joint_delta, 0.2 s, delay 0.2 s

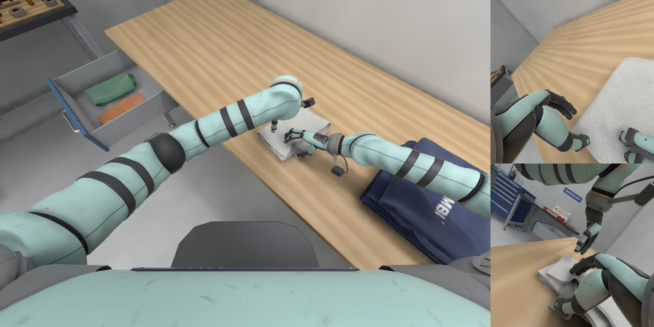R joints 28 67 -49 113 91 -19 -10, 428 -166 824, 8 42 -90, 66 65 36, 55, tips 13 13 104, 18 76 105, 3 85 105. L joints 64 3 -51 80 65 -130 141, 495 -79 866, -9 -15 -98, -88 -45 15, 39, tips 13 -13 104, 17 -65 105, 4 -65 105. Torso joints 242. Base. Head 0 57. Camera 125 -2 1345, 43 0 -90, 0 -100 0

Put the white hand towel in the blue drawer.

R498498500499499502498503t501497500i500500500m500500500 L510495489425474580437501t500500500i500500500m500500500 B500500500
